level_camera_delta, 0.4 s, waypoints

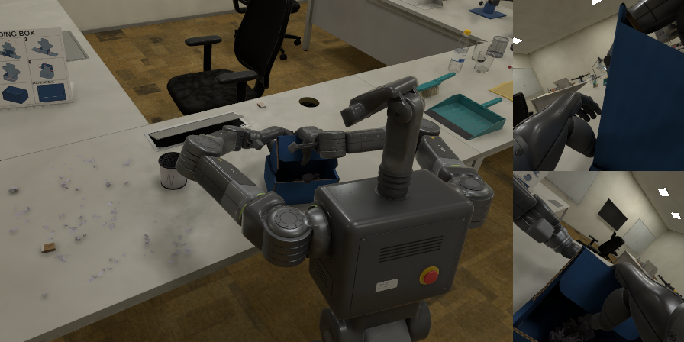R 184 810 1146, -9 93 36, -23 -37 90, 62, tips 15 8 125, 21 85 126, 4 84 126, -13 83 122, -28 86 109. L 157 873 1237, 63 77 8, -57 53 -62, 49, tips 17 -14 125, 21 -78 125, 4 -78 125, -12 -78 122, -28 -81 109. Base. Camera 963, 3 61 79, 100 -6 0

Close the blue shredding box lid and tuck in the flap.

R502492489498501499534t500471494i500521498m500522499r500521499l501525489 L500501501500500500499t498499499m500500500r500500500l500500500 B500500500
